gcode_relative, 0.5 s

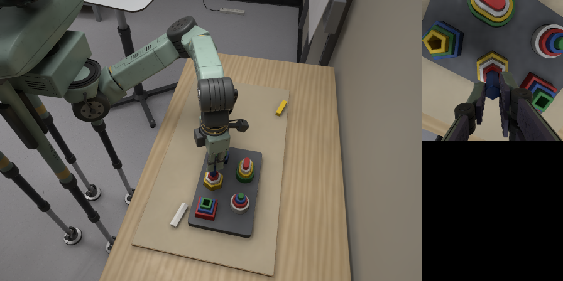R 652 -163 139, -1 -1 -100, 46 -89 1, 15. Base. Camera 724 -618 820, -10 61 -79, 98 17 0

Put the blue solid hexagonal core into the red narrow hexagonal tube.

G91 G1 X0.2 Y-0.1 Z-12.7 A0.0 B0.0 C0.0 S8.4
